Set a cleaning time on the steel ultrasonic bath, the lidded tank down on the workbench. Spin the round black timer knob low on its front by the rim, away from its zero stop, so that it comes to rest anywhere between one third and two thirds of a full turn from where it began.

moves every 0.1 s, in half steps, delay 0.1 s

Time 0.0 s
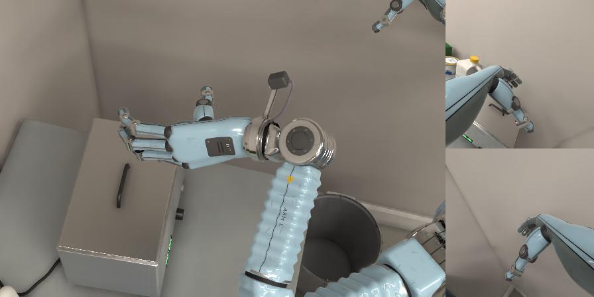C560 R583782495419556480473495596108t516523626i525655627m507655627r489656622l472656603e693803475 L488747406473543586594490534108t516477626i525345627m507345627r489344622l472344603e525763317

hold
Li499500500m500502500
Li497500500m499522502r500512503l500503502
Li494500500m498556491r499548501l502530515
Li493500500m500572471r500579477l507571508
Lm502559455r501574450l509586472
Li497500500r502541453l504558448
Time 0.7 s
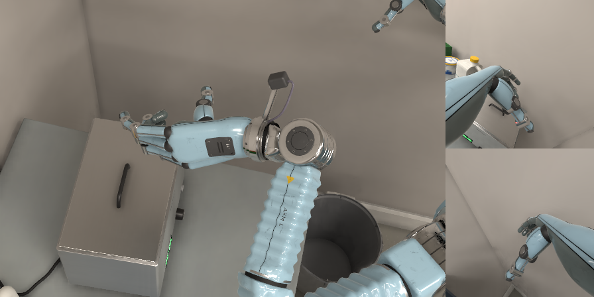C560 R583782495419556480473495596108t516523626i525655627m507655627r489656622l472656603e693803475 L488747406473543586594490534082t516477626i518345627m505413609r488412612l477399617e525763317

Lr501512477l502522458
Lt500500499m500502495r501501496l500502480
Lt500501499r501501497l501501493
Lt500498501i500505500r501501495l501500495
L490510507496500508500t500491500i500512500
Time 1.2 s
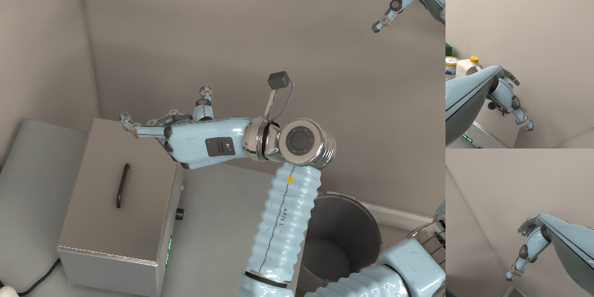C560 R583782495419556480473495596108t516523626i525655627m507655627r489656622l472656603e693803475 L488747406473543586594490534071t516475627i516345627m507431582r491437574l479439565e525763317

L477522513491502518500i500512500r500500498
L470532520486504529500t500492499i500512500
L469538526485508537500t500489500i500512500
L479538529486514543500i500512500
L490538528486520546500i500512500e512540475
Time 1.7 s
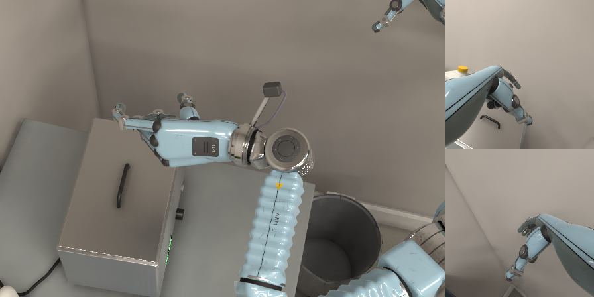C560 R583783495419556480473495596108t516523626i525655627m507655627r489656622l472656603e692803475 L481755411466545583594518529049t516463629i516365627m507431582r491437572l479439563e525766315

Re500500500 L505536525484524547500t500494499i500512500e518544470
L520534525487526548500t500491500i500512500e522550465
L535534522486528546500t500488500i500511500e526550467
L546534517485528545500t500488500i500505500e532554466
L554536511482528544500t500488499i500504500e537548462
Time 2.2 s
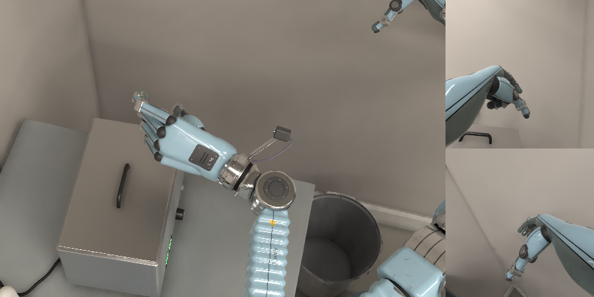C560 R583782495419556480473495596108t516523626i525655627m507655627r489656622l472656603e692803475 L486766419467542584577563499024t517447628i516384627m507431582r491437572l479439563e532781305

R502500499 L559544508479528544500t499499500i500501500e542548462
L561552504476526543500t499500500i500505500m500501497r500500498l501500498e546546461
L561556497473524543500t499495499i500501500m500501500r499500500l501500500e551544465
L558566489470520540500t499495499e554536463
L551574486466518538500t499495499r500500501e554530465
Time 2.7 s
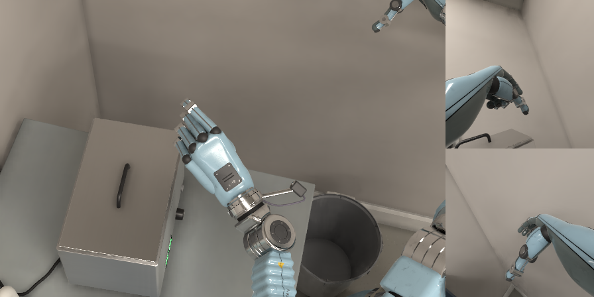C560 R583782495419556480473495596108t516523626i525655627m507655627r489656622l472656603e693803475 L501779419467548581546583469016t517441627i516387627m507430582r491437571l479439562e542790297

L542578480463514538500t499500500i500501500e557528466
L533582475460510537500t499499500i500502500m501501497r500500497l501500498e561530468
L523584467459508536500t499497500i500499500m500501500r500500499l501500500e562526470
L513586459458506534500e544490469
L503584452455504533500e516436467
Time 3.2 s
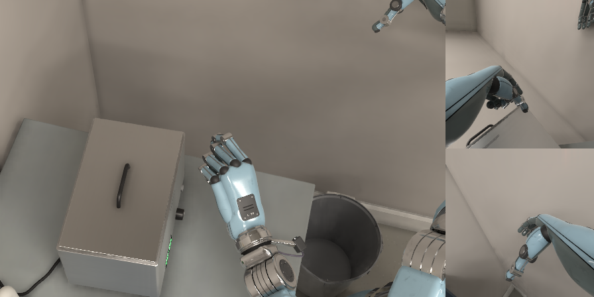C560 R583782495419556480473495596108t516523626i525655627m507655627r489656622l472656603e693803475 L510802411454561564512576436013t517438627i516387627m507430582r491437571l480439562e558798288

L500580447457504532500
L498568451463504531500l500500501
L495552457468504527500
L495538465473504521500
L495526472481504515500
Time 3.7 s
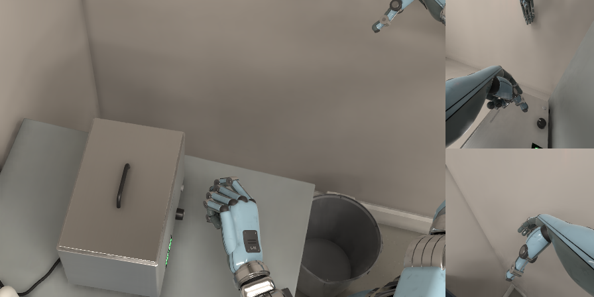C560 R583782495419555480473495596108t516523626i525655627m507655627r489656622l472656603e693803475 L509822396436565542489547412013t517437627i516386627m506430582r491437571l479439563e559777282

L499514484490502510500
hold
L500500500
hold
L498502501
L489510502
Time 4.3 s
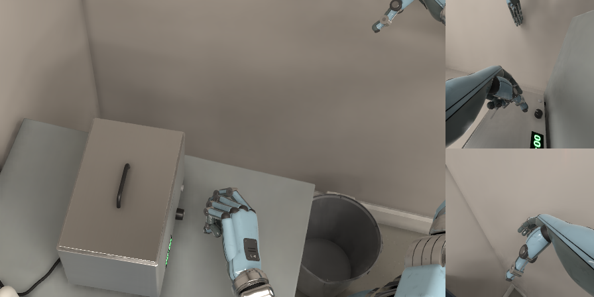C560 R583782495419556480473495596108t516523626i525655627m507655627r489656622l472656603e693803475 L509823394434564540487542410013t517437627i516386627m506430582r491437571l479439563e559775282

L480522506
L472530512500502500500
L466536514499502498500
L466536514
L469532512
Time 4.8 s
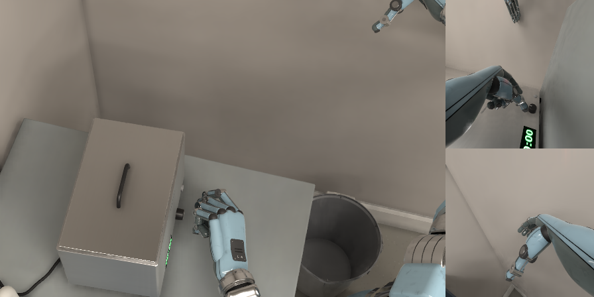C560 R583782495419556480473495596108t516523626i525655627m507655627r489656622l472656603e693803475 L502831397435564541486542410013t517437627i516386627m506430582r491437571l479439563e549778288

L475526510
L481520511t499497499i500505500e486520515
L487514509t499492501e492520510
L491508504t499490499i500505500
L496502501i500505500
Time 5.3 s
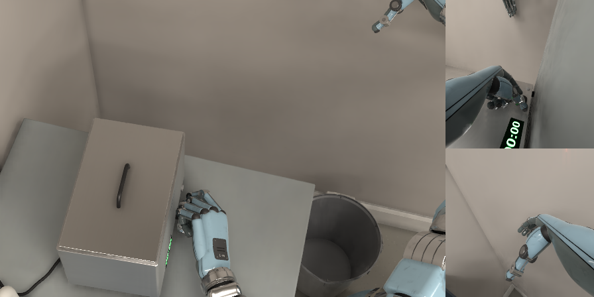C560 R583783495419556480473495596108t516523626i525655627m507655627r489656622l472656603e692803476 L496837400435564540486542410008t517434628i516389627m506430582r491437571l479439563e546782291

Li500505500
Lt499498501i500501500m501501500l501500500
Lt500498500i501504499m501501497r499500498l501500498
Lt500493499i502511498m501501496r500500496l501500496
Lt499490497i503516497m501501496
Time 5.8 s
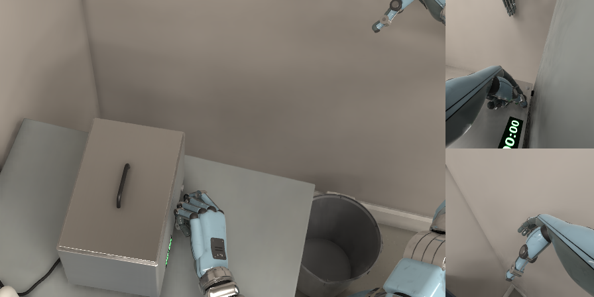C560 R583782495419556480473495596108t516523626i525655627m507655627r489656622l472656603e692803475 L495837400435564540486542410000t518427628i516391627m507432582r491437571l479439562e545782292

Li502516496m501501496r500500496l501500496
L502502499t498489496i502516496r499500496l501500497
Lt499488494i502516497r499500496l501500497
L501500502487500502500t498492496i501511499m500501496r500500496l500500497
L501498504473500504500t498490496i502514498m501501496r500500496l500500497
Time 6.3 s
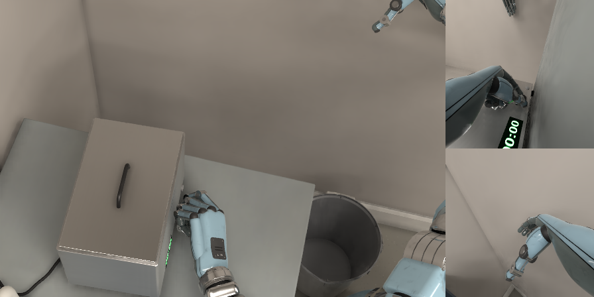C560 R583782495419556480473495596108t516523626i525655627m507655627r489656622l472656603e692803475 L495837400435564540486542410000t518426628i516393627m507433581r491438565l479439556e545782292

L502498506460500506500m501501496r500500496l500500497
L503498508451500507500t499492497i502511498r499499497l500499497e532564490
L504500509449500506500t499494498i502509499r499499498e519578506
L503502508447500508500t498495498i501507499m501501496r499498499
L503504508445500509500i501506499r500498500l501500500
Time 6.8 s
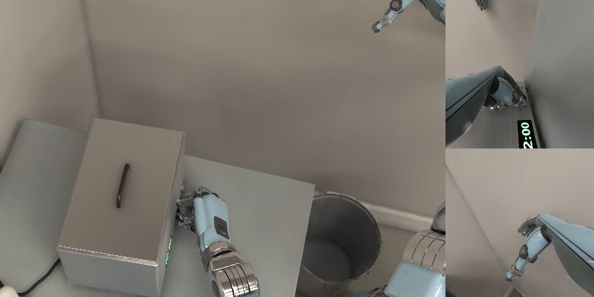C560 R583782495419556480473495596108t516523626i525655627m507655627r489656622l472656603e692803475 L495837401431571514485504401000t517427627i516394627m506435581r490438560l478438552e549791291

R500500500 L503504508445500509500t498496499i500505500r500498502l501500502
L503504508445500509500r500499504l502501503e422442563
L503506508447500508500t499496499i501504500m501499497r500500505l501501504e421428576
L502506506449498506500t499495498i501505499m501499498r500501505l501501504e430434585
L501506504453498506500t499492497i501507498r500500503
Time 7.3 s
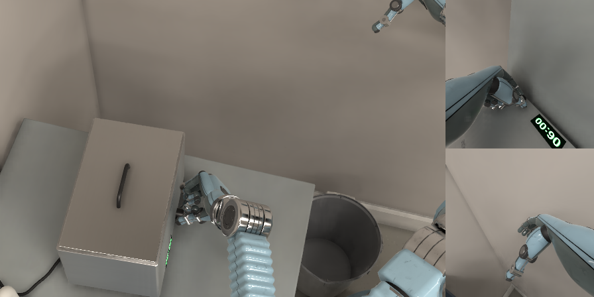C560 R583782495419556480473495596108t516523626i525655627m507655627r489656622l472656603e692803475 L496837402425562478486453413000t517428628i516394628m506435581r491436563l479439555e531781307

L501506502460500506500t499490496i501511498m501500496r499500499l501500499
L501504502469500504500t499492498i501509499m501501497r500500497
R502498499 L501504502481500501500t500498500i501504500m500500499r500500499l500500499
L502502499493500500500t500502500i500499500m500500501r500500501l500500501
Lt500503499i500497500m501500500r500500502
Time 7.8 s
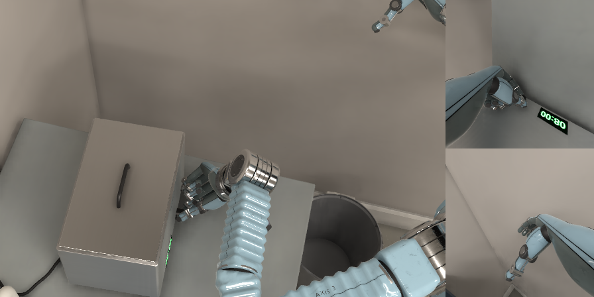C560 R583782495419556480473495596108t516523626i525655627m507655627r489656622l472656603e693803475 L496838402422548459490426434000t517428628i516394628m506435581r491437564l479439556e521779325

L499500498504500499500t499505501i500495500m500500499
R500500500 L499498498518500497500t499508499i500492500m501498500r500500503l501500502
L499496496531500496500t499505500i500496500m501498500l501501503
L502496496541502493500t499504499i500499500m501498500r500500503l501501504e538488428
L502496496546502493500t499499499m500498500r500500503l501500502e551528419
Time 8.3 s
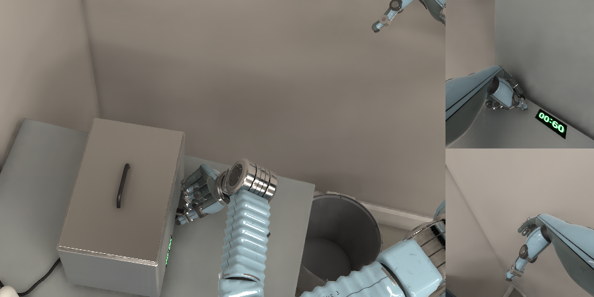C560 R583782495419555480472495596108t516523626i525655627m507655627r489656622l472656603e693803475 L496838402424556467488437423012t517437629i516386628m507433581r491437568l479440560e526776314

L497494492549500493500t499494498l501499502
L496494491556500493500t499497499r499500502
L496496488562500491500
L498498487566498491500t499500499r500500501e585550437
L496498488565498492500r500500501e558506453
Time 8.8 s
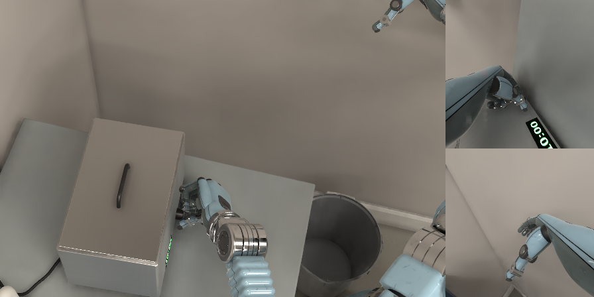C560 R583782495419555480472495596108t516523626i525655627m507655627r489656622l472656603e693803475 L496838401430571502484487402011t517436627i516387628m507431581r490437571l479439562e547791293

R500500500 L496500491556500493500e511452478
L494502492550498495500t499497500i500504500e471416503
L493502490544496494500t499495501i500505499e465440517
L496504491537500494500i500505499e480484514
L499502496525502497500t499496501i500505500e493510507
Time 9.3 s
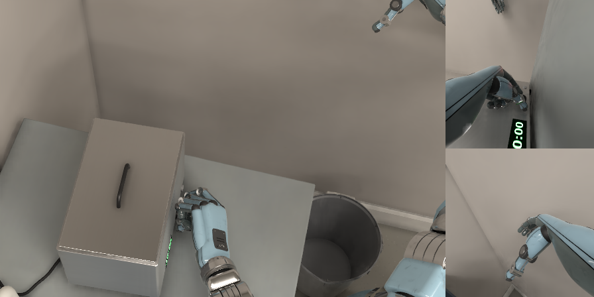C560 R583782495419556480473495596108t516523626i525655627m507655627r489656622l472656603e693803475 L496837400434568533486532406008t517434627i516390628m507431581r491437572l479439562e545778292

Lt499495499i500501500
Lt499498499i501502500m501500498r500500498l501500499
Lm501501496r500500496l501500497
Lt499495499i501507499
Lt499489498i502514497r500500496l501500497
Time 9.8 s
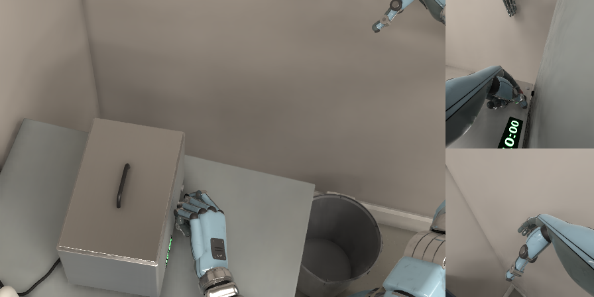C560 R583782495419556480473495596108t516523626i525655627m507655627r489656622l472656603e692803475 L495837400435564541486543411001t518429627i517391627m507432582r491437569l480439560e544780293

Lt499486496i502519495r500500496l501500497
Li503517496m501501496l501500497
Li503518496m501501496r499500496l500500497
Lt499490495i503515497m501501496r499500496l500500497
Lt499488495i502517497m501501496l500500497
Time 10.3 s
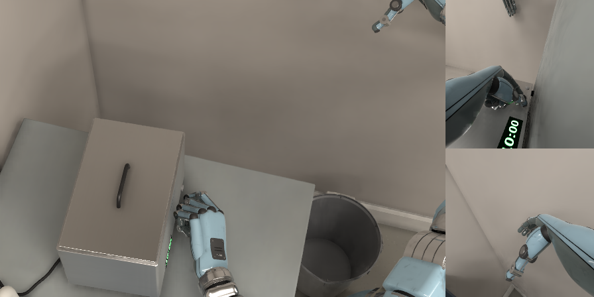C560 R583782495419556480473495596108t516523626i525655627m507655627r489656622l472656603e692803475 L495838400435564541486543411000t518425627i517393627m507435581r491438564l479439556e543780293

L503500498t499489495r500500496l500500497
Lt498492497i501513498m501501495r500499497l500499497
Lt498494497i501511498
Lt498495498i501509499r499498498l500499498
Lt498496498i501507499l501500499
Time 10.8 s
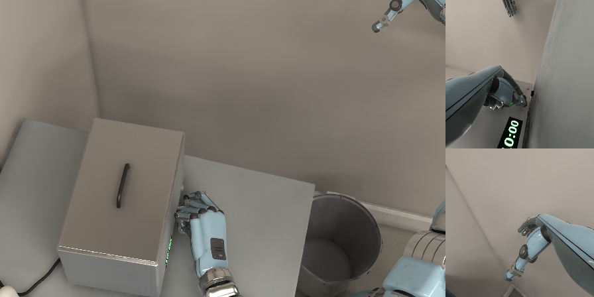C560 R583783495419556480473495596108t516523626i525655627m507655627r489656622l472656603e692803475 L495838400435564541486543411000t518426627i516393627m506437581r491437559l478438552e543780293

L502498499496498501500t498497499i501506500r499499501l501501501
L501498502482498503500i501505500m501499496r500500503l502501503
L499498503469498504500t498497499m501498497r500500505l502501504
L501498504462500504500m501497498r500500505l501501504
L505498507460502506500t498498499m501497498r500500504l501501504e543586488
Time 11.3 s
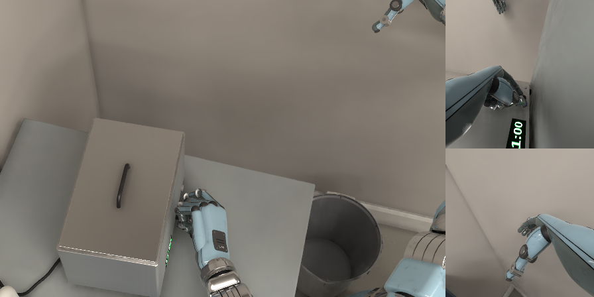C560 R583782495419555480473495596108t516523626i525655627m507655627r489656622l472656603e692803475 L496837400433569526486523404000t518427627i516392628m506437581r490437563l479439555e547782291

L505500507456502506500m501497498r500500503e537608504
L503500508450500508500r500500502
L503502508447498508500r500500502l501500501
L502502506447498508500m501497499e433468547
L502504506445500509500i500504499l501500501
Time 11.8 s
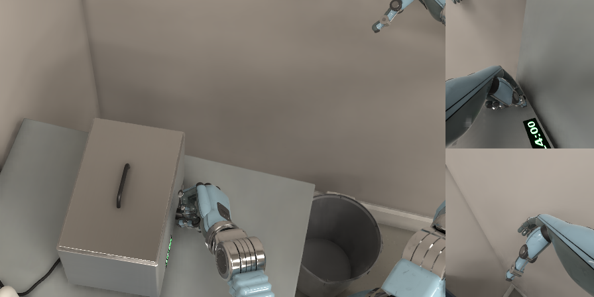C560 R583783495419556480473495596108t516523626i525655627m507655627r489656622l472656603e692803475 L496837401428569493485475404000t518427627i516393628m506435581r491437567l479440559e542793298

L503504508445500509500r500500501l501500501
L503504508447500508500m501498499r500500502
L502506506451500507500l501500501
L499504503459500504500m501498499
L500504500466500504500l501500501
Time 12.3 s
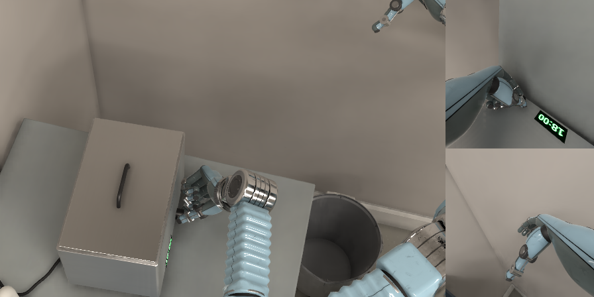C560 R583782495419556480473495596108t516523626i525655627m507655627r489656622l472656603e692803475 L496838402423554465489435425000t517427627i516393628m507433581r491437569l480440560e525780315

L500502500480500502500r500500501
L500500500493500500500i501505499m500499498
Lr500500499l500499499
Li501506499m500500497
Lt500497499r499500498l500499498
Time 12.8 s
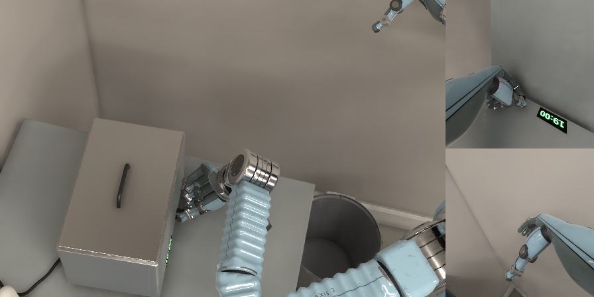C560 R583782495419556480473495596108t516523626i525655627m507655627r489656622l472656603e692803475 L496838402422548459490426434000t517427627i516392628m507431579r491437568l479439560e521781324

Lt500498500i501504500r500500499l501500499
L500500500500500500500t500499500i500501500m500500501r500500501l500501501
Lt500502500i500498500
Lt500504500i500496500l500500501
L503500498503500501500t500501500i500499500
L512496499506500498500t500502501i500498500
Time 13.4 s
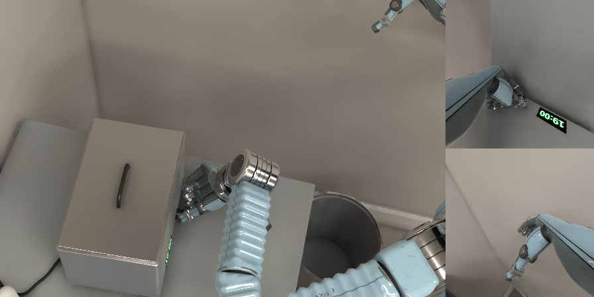C560 R583782495419556480473495596108t516523626i525655627m507655627r489656622l472656603e692803475 L496838401423548458490426434003t517429627i516389628m507431580r491437569l479440561e521781324

L523488501511500498500t500505502i500492500m500500501r500500501l501500501
L534478503516500499500t499518502i500480500r500500502e508476480
L543464502522500497500t500516500i500484499m500500501l501500502e513464467
L552446498528500495500i500491499e526498453
L551436494528500495500t500504499m500501501e532528448
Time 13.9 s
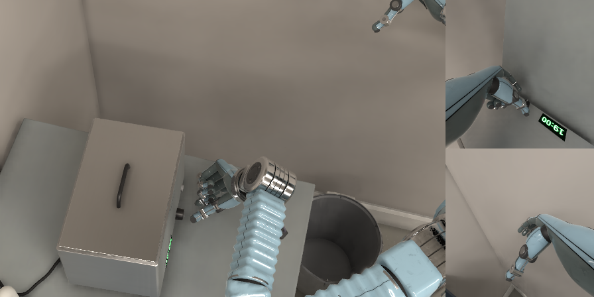C560 R583783495419555480473495596108t516523626i525655627m507655627r489656622l472656603e693803475 L506830402424557468488440421031t517448629i516371627m507430581r491437571l479440562e525777316

L542432490527500496500t499503499r499500501e532524451
L528440488520498498500e525488456
L514456488512496499500e516438467
L507470493506498498500e514404478
L507478495504500499500e516394484
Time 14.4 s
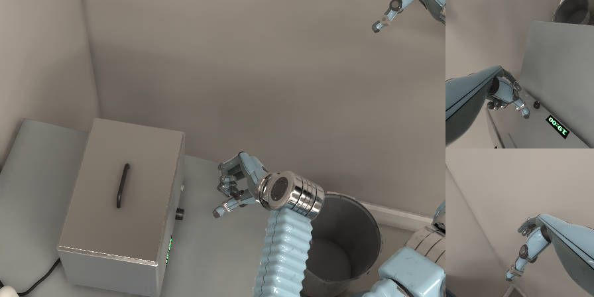C560 R583782495419555480473495596108t516523626i525655627m507655627r489656622l472656603e693803475 L514816400426563478487454412034t516452628i516371627m506431581r490437572l479440563e532768305

L510484500504502499500e515414494
Le508454502
L503498501
hold
hold
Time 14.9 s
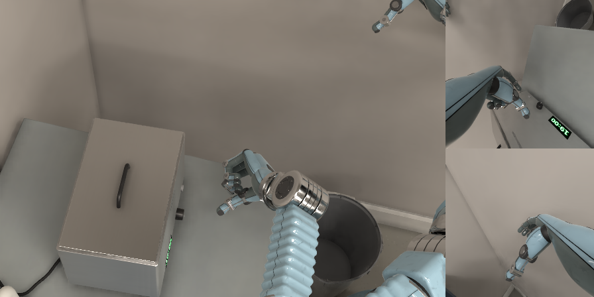C560 R583782495419556480473495596108t516523626i525655627m507655627r489656622l472656603e692803475 L515814401426564480486456411034t516452628i516371627m506431581r490437572l479440563e534757304

hold
hold
hold
hold
hold
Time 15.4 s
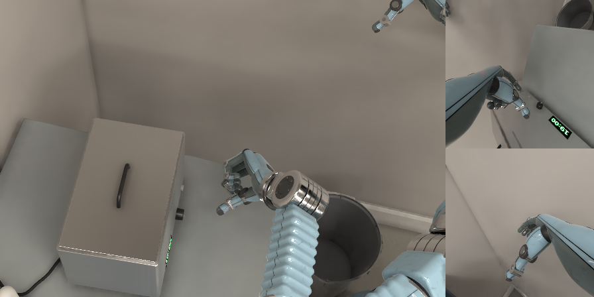C560 R583782495419556480473495596108t516523626i525655627m507655627r489656622l472656603e692803475 L515814401426564480486456411034t516452628i516371627m506431581r490437572l479440563e534757304

hold
hold
hold
hold
hold
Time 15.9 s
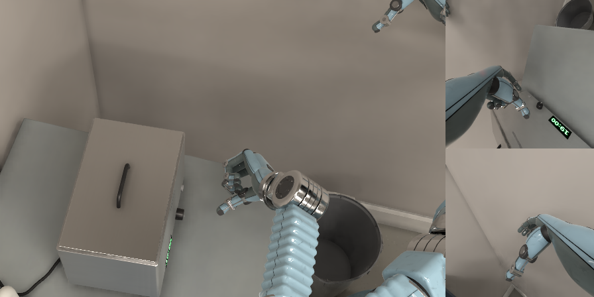C560 R583782495419556480473495596108t516523626i525655627m507655627r489656622l472656603e692803475 L515814400426564480486456411034t516452628i516371627m506431581r490437572l479440563e534757304

done
